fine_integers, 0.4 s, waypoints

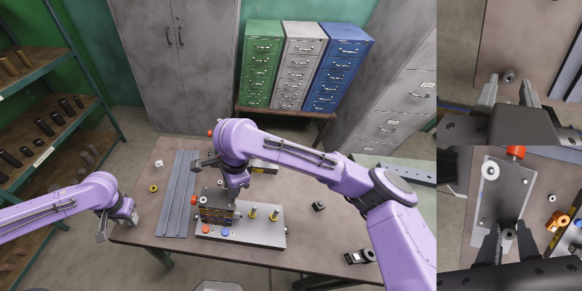R 386 -9 199, 0 0 -100, 92 40 0, 26. L 327 326 47, 0 0 -100, 5 -100 0, 37. Base. Camera 129 7 670, 67 5 -74, 8 -100 0
38635,-943,19932,17207,26283,-56,2623,32712,32630,4683,31398,719,3,3704,0,0,0

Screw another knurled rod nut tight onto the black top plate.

38646,-928,19921,16885,26483,-65,23,32706,32630,4678,31405,732,2,3704,0,0,1
